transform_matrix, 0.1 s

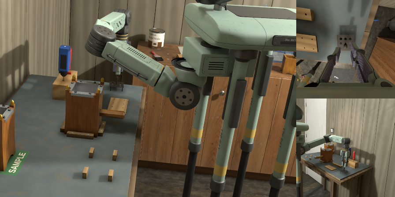R 387 -497 112, 0 0 -100, -13 -99 0, 30. Base. Camera 743 1423 816, -24 -89 -39, -97 21 10
matrix: 0.991 -0.131 0.001 0.387 -0.131 -0.991 -0.001 -0.497 0.001 0.001 -1.000 0.112; gripper: 0.030
base: 0.000 0.000 0.000

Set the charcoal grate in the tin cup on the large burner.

matrix: 0.991 -0.132 0.001 0.388 -0.132 -0.991 -0.002 -0.496 0.001 0.002 -1.000 0.107
